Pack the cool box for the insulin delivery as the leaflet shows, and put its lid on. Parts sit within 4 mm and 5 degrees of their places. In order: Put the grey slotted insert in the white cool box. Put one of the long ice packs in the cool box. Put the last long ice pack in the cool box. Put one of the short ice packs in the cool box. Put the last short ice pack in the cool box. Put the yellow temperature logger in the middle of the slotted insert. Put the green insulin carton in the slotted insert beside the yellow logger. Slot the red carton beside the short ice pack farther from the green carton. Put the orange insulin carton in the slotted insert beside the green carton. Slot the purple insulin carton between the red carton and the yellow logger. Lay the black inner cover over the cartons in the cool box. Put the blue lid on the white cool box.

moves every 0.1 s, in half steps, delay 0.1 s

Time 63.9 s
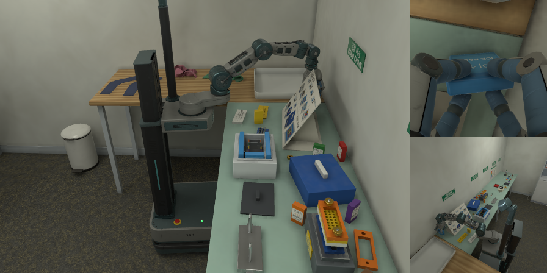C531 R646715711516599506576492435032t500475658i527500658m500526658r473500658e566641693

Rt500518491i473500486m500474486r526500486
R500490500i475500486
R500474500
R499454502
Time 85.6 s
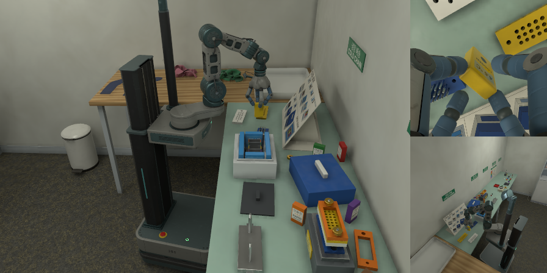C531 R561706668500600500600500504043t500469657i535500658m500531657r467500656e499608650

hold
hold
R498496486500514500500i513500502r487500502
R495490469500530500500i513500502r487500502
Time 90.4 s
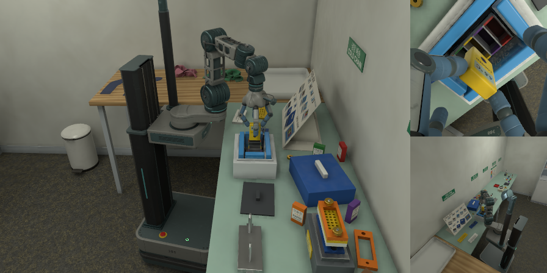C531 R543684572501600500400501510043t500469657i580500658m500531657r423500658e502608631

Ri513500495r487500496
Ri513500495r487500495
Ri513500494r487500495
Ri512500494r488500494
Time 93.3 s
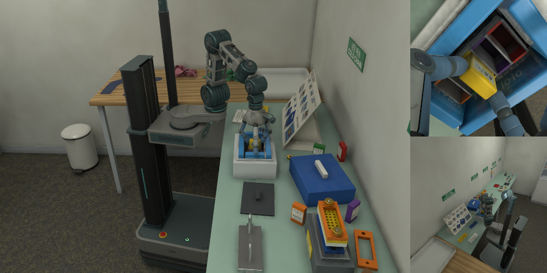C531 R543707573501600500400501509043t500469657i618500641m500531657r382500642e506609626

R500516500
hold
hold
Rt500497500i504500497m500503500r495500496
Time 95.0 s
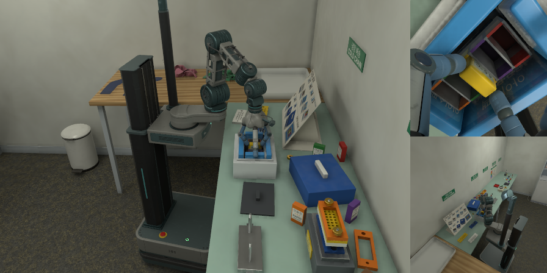C531 R543709573501600500400501510047t500466659i626500636m500533657r375500637e507609625

R500484500t500499496m500503500
R500468500t500500498m500503499
R500458500t500501500m500501498
R500464500t500500503m500500499
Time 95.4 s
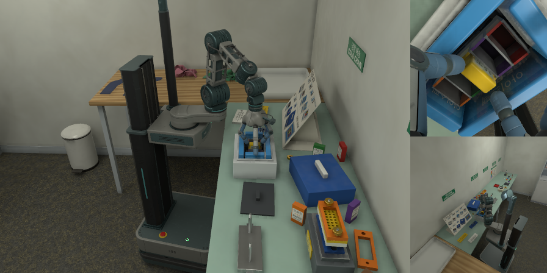C531 R543706573501600500400501509050t500466654i626500636m500535658r375500637e506609626

R500482500m500499500
hold
Rt500500501
hold
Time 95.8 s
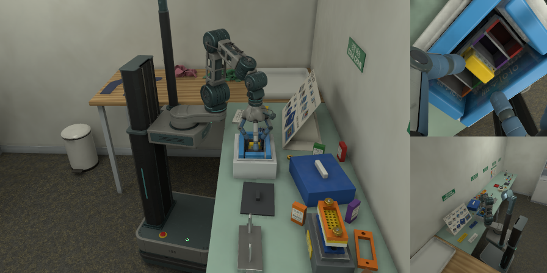C531 R543701573501600500400501510050t500466657i626500636m500535657r375500637e505609628

R500498500t500493500i470500519m500507500r529500518
R500494500t500493500i456500522r543500521
R500492500r539500517
R500494500i475500506r525500506
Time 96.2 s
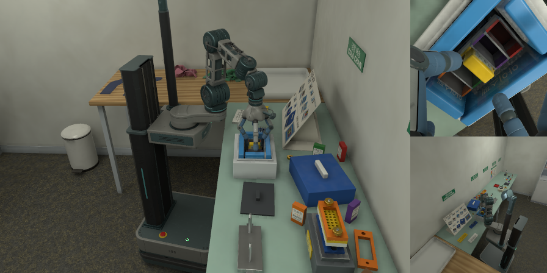C531 R543700573501600500400501510062t500459657i596500654m500540657r404500654e505608628

Ri485500501r516500501
Ri488500500r514500500
Ri488500500r513500500
Ri487500500r514500500
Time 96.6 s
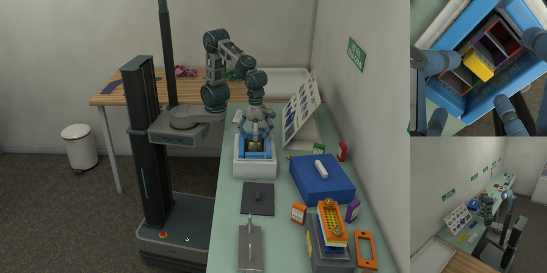C531 R543700573501600500400501510064t500459657i575500657m500541657r427500657e505608628

R502498501500498500500i487500500r513500500
R513496513500486500500i488500500r513500500
R537488538499464497500i488500500r513500500
R565478572501434494500i488500500r512500500
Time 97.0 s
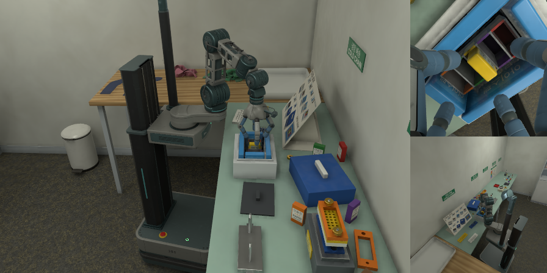C531 R545699575501600500400501502064t500459657i560500657m500542657r442500657e505608629

R585468609504404493500i488500500r512500500
R592458648504378493500i488500500r511500500
R586452683502354492500t500502500i498500500m500497500r502500500
R564446714501336489500t500507498i492500498m500489497r507500498
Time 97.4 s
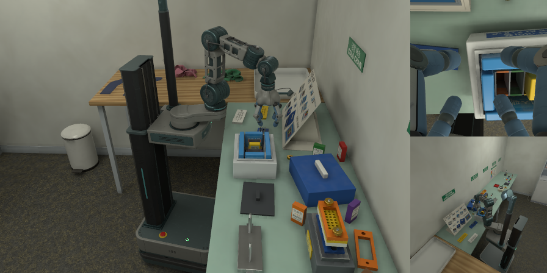C531 R563692600504600504426506433064t500459657i546500658m500542657r456500657e503608637

R534442733501324489500t500501500i498500500m500499500r501500500
R497442737500318491500t500497501i496500501m500503501r502500501
R463444727500316491500t500496501i498500501
R436448702498322490500
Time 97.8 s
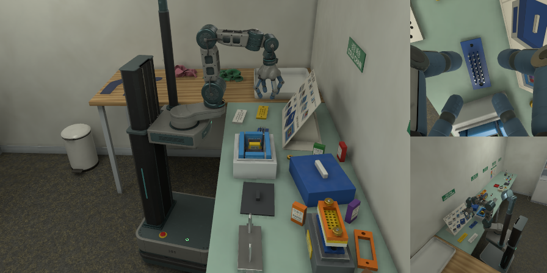C531 R568680649503600508544505410060t500460658i543500658m500539657r458500657e496608647

R418454671498336490500r501500500e462504501
R412462637497356492500
R419472601496378494500
R434480570498406495500
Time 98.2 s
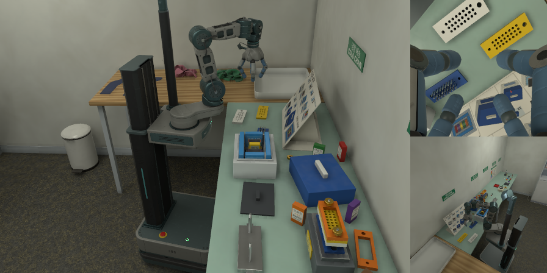C531 R551670682501600506600498502063t500459658i542500658m500541657r458500658e487609649

R454488544499438497500
R477498520500468500500
R493504505
R500504500
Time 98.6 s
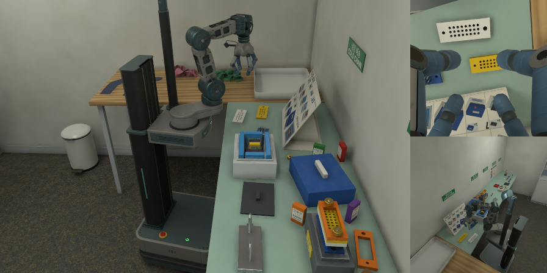C531 R542667690502600505591496541063t500459658i542500658m500541657r458500658e484610648

hold
hold
hold
R500504513501486498500
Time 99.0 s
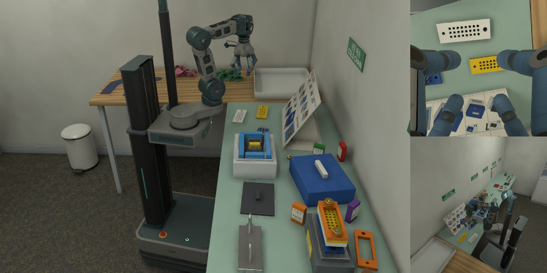C531 R542668690501600506591497541063t500459658i542500658m500541657r458500658e485610648

R501508530501472498500
R500514545501462498500
R500520549500456496500
R498528548500454496500
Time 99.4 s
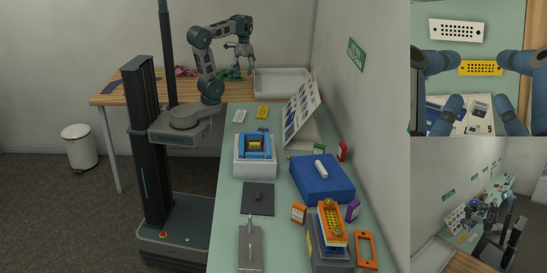C531 R542670697501600506580496559063t500459658i542500658m500541657r458500658e485609650

R498534550500452496500
R499540551500452496500
R498542548502454496500
R496542549502454496500
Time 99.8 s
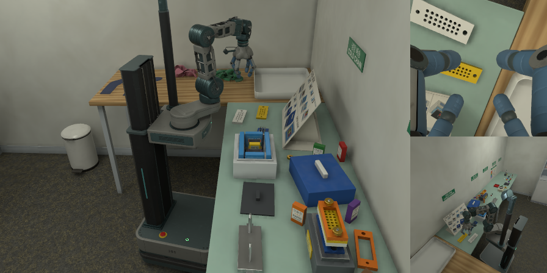C531 R542678708501600506555494583063t500459658i542500658m500541657r458500658e488609654

R498544548500454496500
R499544551500456496500
R498544553502456496500
R499542551502458496500
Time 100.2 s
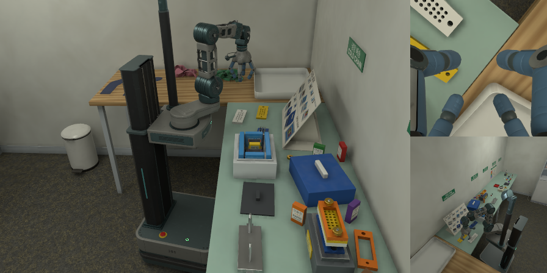C531 R542687719501600507525493597063t500459658i542500658m500541657r458500658e494608660

R501540547502460496500
R501536543502466496500
R501528534502472496500
R500514518501484498500
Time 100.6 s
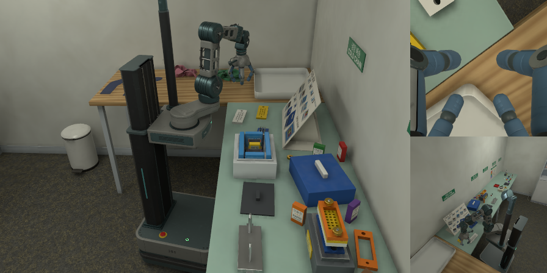C531 R542695728501600508497492600063t500459658i542500658m500541657r458500658e499609668

hold
R498500499
hold
hold
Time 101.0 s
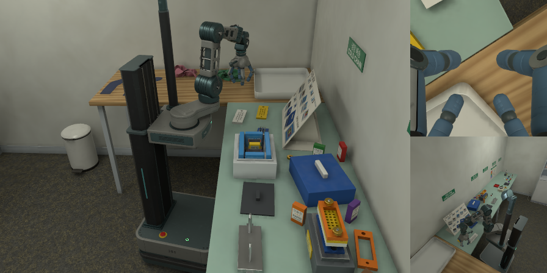C531 R542697730501600508492492599063t500459658i542500658m500541657r458500658e500609670

B497500497
B488500487
B476501472
R498498499 B464501457
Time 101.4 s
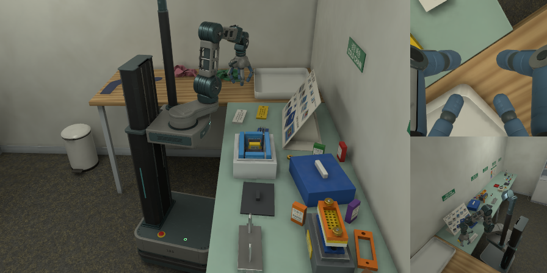C531 R541697728501600508495492600063t500459658i542500658m500541657r458500658e499609669

B453502446
B445503438
R498498499 B441504432
B439504430
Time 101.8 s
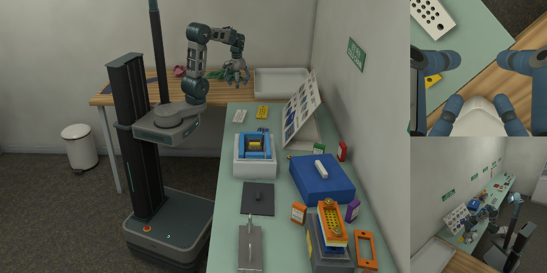C531 R535697718503600508513492599063t500459658i542500658m500541657r458500658e484609667

R501500498 B439504432
B442504436
B449503443
B458502454
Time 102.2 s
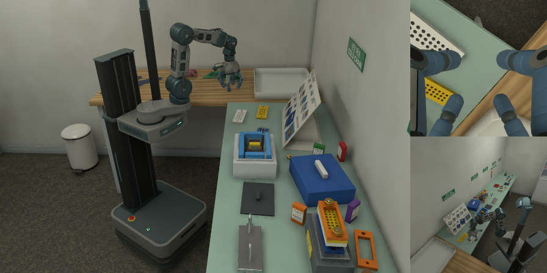C531 R524696707504600507533492594063t500459658i542500658m500541657r458500658e464609669

R502502501 B469501466
B481501478
B493501491
R503500499 B505501494
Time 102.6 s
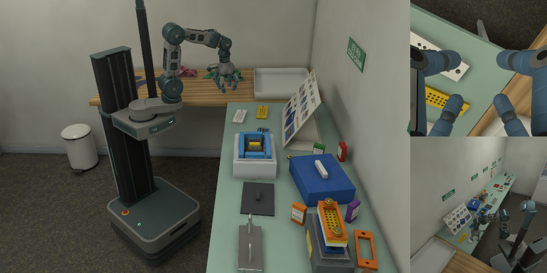C531 R519697704505600506542492591063t500459658i542500658m500541657r458500658e454609671

B516500487
B526500475
B535499465
B543499458
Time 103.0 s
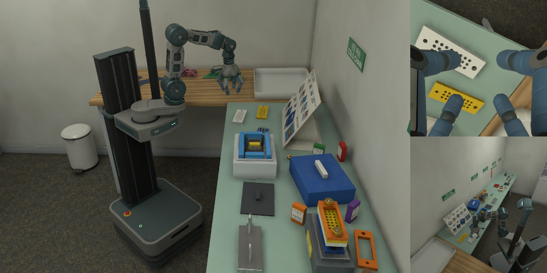C531 R526697693505600506545492589063t500459658i542500658m500541657r458500658e458609665

R500500496 B550498452
B557497447
B562497443
B565496442
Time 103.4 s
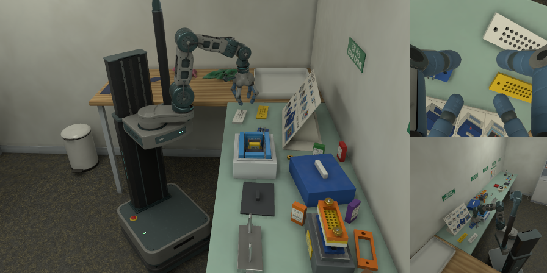C531 R543697655506600505558492581063t500459658i542500658m500541657r458500658e470609640

R500500500 B566496440
B567496440
B566496443
B562496445
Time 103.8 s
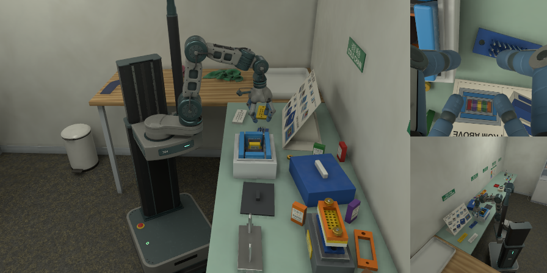C531 R556697605507600504572492569063t500459658i542500658m500541657r458500658e482609604

B558497450
B552497456
B545498462
B537498469
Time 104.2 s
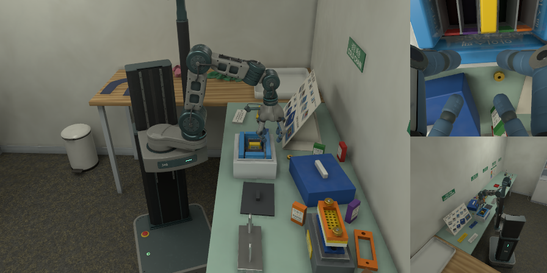C531 R560697561507600503582492557063t500459658i542500658m500541657r458500658e487609570

B528499478
B518499485
R499498506 B508499494
hold
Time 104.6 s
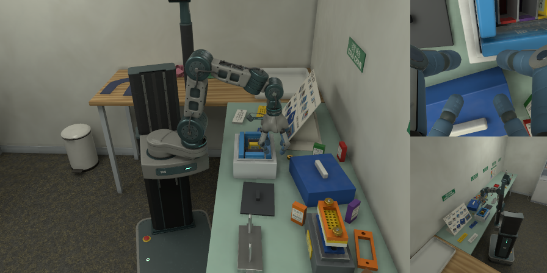C531 R560697543508600503585492552063t500459658i542500658m500541657r458500658e487609553

hold
R500500500
hold
hold
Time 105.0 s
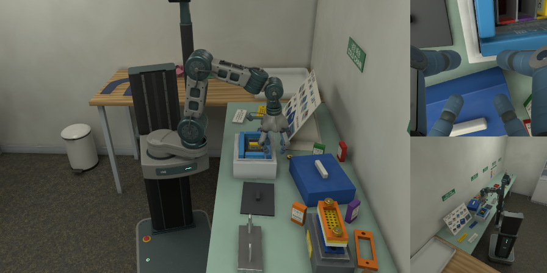C531 R560697544508600503585492552063t500459658i542500658m500541657r458500658e487609553

R500500500
hold
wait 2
R514500507498486499500 B500500500
R530500515498470499500
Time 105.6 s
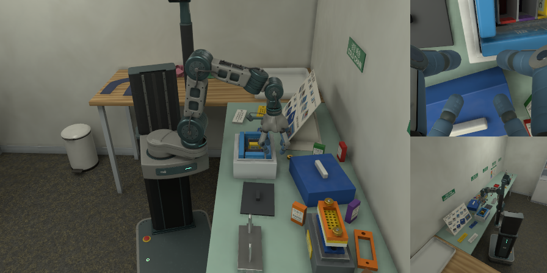C531 R560697544508600503584492553063t500459658i542500658m500541657r458500658e487609553

R544500524496458498500
R550500525496452498500
R552500526496448498500
R555500525497446496500
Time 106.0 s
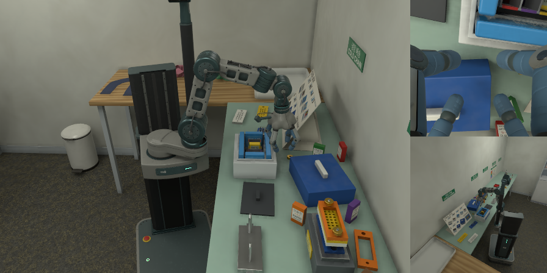C531 R570697548508600503564493577063t500459658i542500658m500541657r458500658e494611553

R556502527496448496500
R553502528496448496500
R553502528495448497500
R552502526496448498500
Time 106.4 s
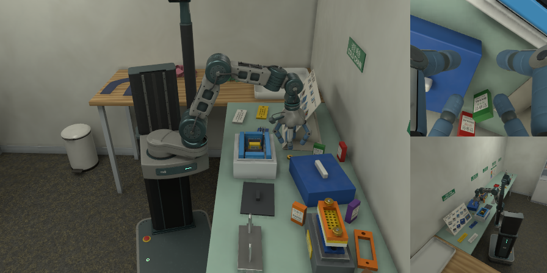C531 R581697554508600503529495595063t500459658i542500658m500541657r458500658e504614554

R551504528497448496500
R551504528496448496500
R550504529496448496500
R550504529496446496500
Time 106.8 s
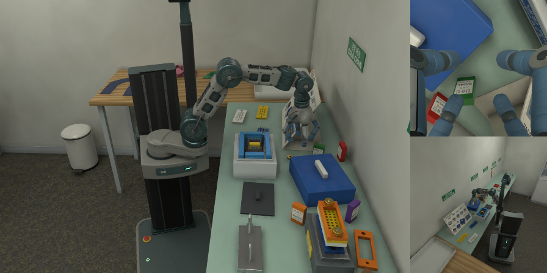C531 R592698560509600503491498600063t500459658i542500658m500541657r458500658e514619557

R551506528495448497500
R551504528496448496500
R551506528496448496500
R549506527496448496500
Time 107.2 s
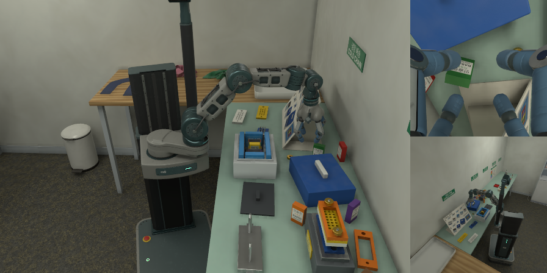C531 R603699566509600503453501588063t500459658i542500658m500541657r458500658e524627560

R549508527495448497500
R549510527495452497500
R542512523497458496500
R533512519497466496500
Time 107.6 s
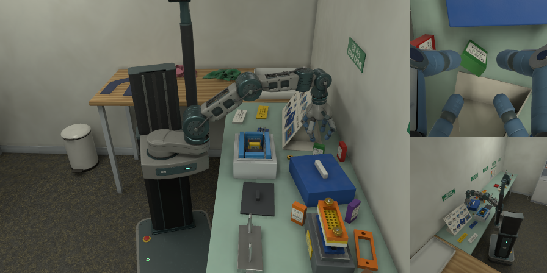C531 R613701572509600503425505566063t500459658i542500658m500541657r458500658e534638564

R520506510499482497500
R507502504498494499500
hold
hold
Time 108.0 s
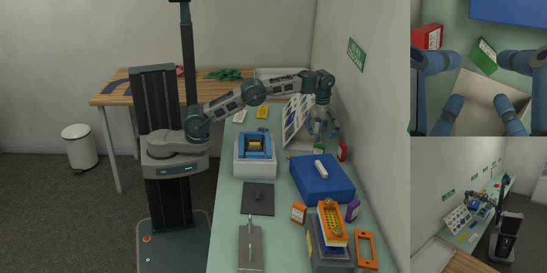C531 R617702574510599503417507556063t500459658i542500658m500541657r458500658e539645566

hold
R500522500501500498500
R501544498501498498500
R499554497
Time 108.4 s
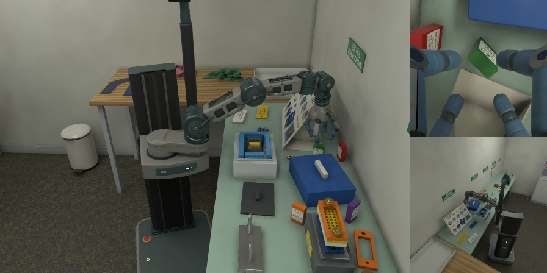C531 R617705574511599503417507556063t500459658i542500658m500541657r458500658e538644566

R500552500
R499544502
R498534499501502498500
R499518502
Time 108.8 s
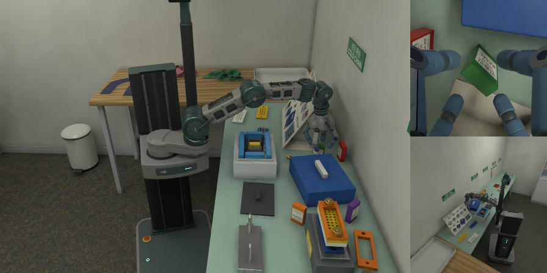C531 R617715573511599503417507555063t500459658i542500658m500541657r458500658e538646565

R500504500
hold
hold
Rt500506500i493500500m500494500r506500500
Rt500501500i497500500m500498500r502500500
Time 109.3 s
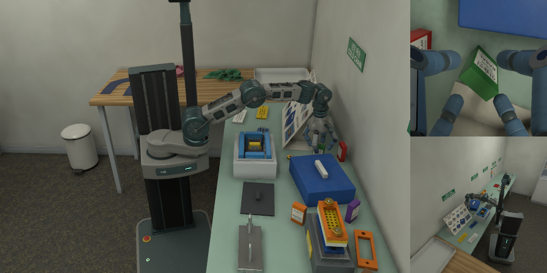C531 R617717573511599504417507556063t500459658i541500658m500541657r458500658e538646564

Rt500505499i492500498m500493498r507500498
Rt500505500i494500500m500495500r505500500
Rt500505500i495500500
Rt500504501i497500501m500497501r503500501
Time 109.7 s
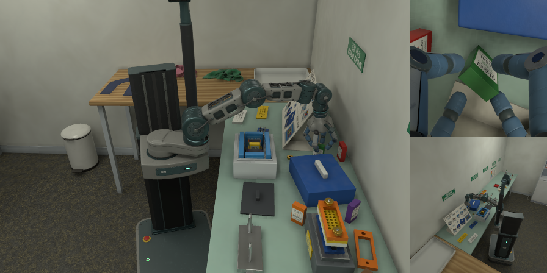C531 R617717573511599504417507556050t500465657i533500657m500534657r465500657e538646564

Rt500504500i497500500m500496500r504500500
Rt500502499i497500499m500497499r503500499
Rt500505498i493500497m500492497r507500497
Rt500508497i488500495m500487495r511500496
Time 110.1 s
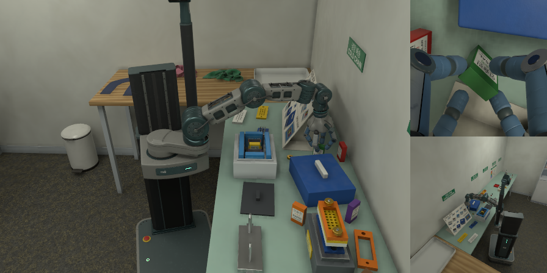C531 R617717573511599504417507556045t500468657i530500657m500532657r469500657e538646564

R500498500t500508497i488500496m500486495r511500496
R498484499t500509497m500486495r508500497
R498468499
R500452500
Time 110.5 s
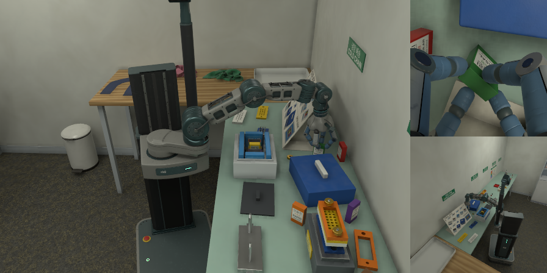C531 R617715573511599504417507556043t500469657i519500653m500531657r480500653e538645564

R500446500
R499462502
hold
hold
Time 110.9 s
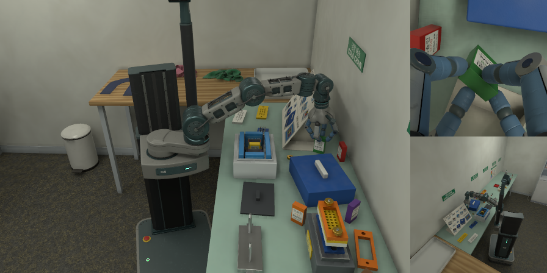C531 R617706573512599504417508556043t500469657i519500653m500531657r480500653e537644565

hold
hold
Rt500508498i502500500r498500500
hold
Ri506500502r494500502
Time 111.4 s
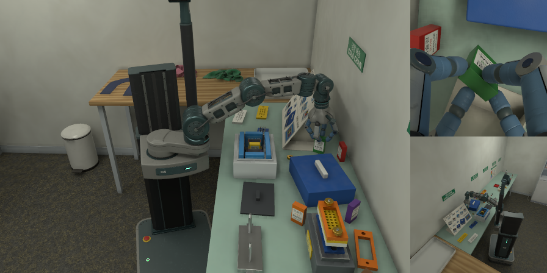C531 R617706574511599504417507556043t500469657i520500653m500531657r480500653e538644565

Ri506500502r494500502
Ri506500502r494500502
Ri506500502r494500502
Ri506500502r494500502
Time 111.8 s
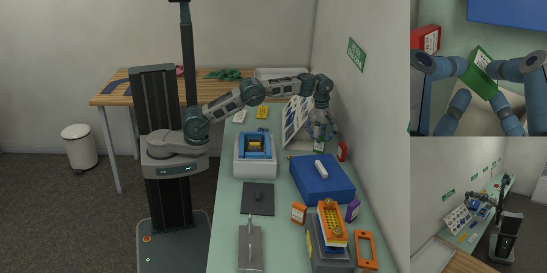C531 R617706574511599504417507556043t500469657i526500655m500531657r473500655e538644565

Ri506500502r494500502
Ri506500502r494500502
Ri506500501r494500501
Ri506500501r494500501
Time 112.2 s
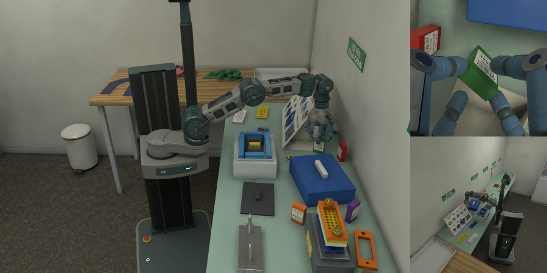C531 R617706574511599504417507556043t500469657i533500657m500531657r466500657e538644565

hold
hold
R477478493500496500500i513500502r487500502
R453458483499492502500i513500502r487500502
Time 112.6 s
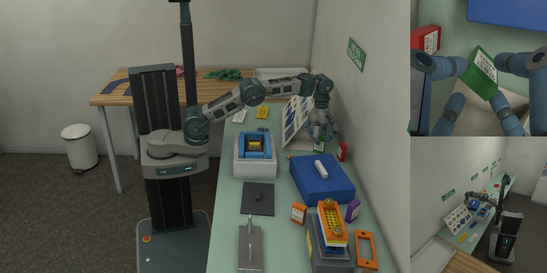C531 R616706574511599504417507556043t500469657i538500658m500531657r462500658e538644565

R437446460500490500500i513500502r487500502e443430465
R437452442502490501500i514500501r487500501e442436456
R441460435501492503500i514500500r486500500
R442464440501494503500i514500500r486500500
